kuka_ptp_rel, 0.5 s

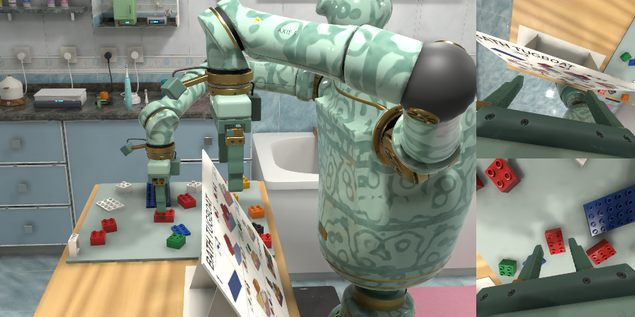R joints 101 32 -104 94 -115 92 -138, 511 -152 55, 0 0 -100, -15 -99 0, 46. L joints 158 54 -127 108 164 -117 84, 405 295 314, -1 1 -100, 0 -100 -1, 110. Torso joints 315. Base. Camera 507 1061 619, -14 -93 -35, -99 15 0

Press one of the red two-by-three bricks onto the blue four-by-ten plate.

R: PTP_REL {A1 -2.56, A2 -0.60, A3 -0.66, A4 -1.14, A5 -0.96, A6 -2.34, A7 0.84}
R: GRIP(20.0)
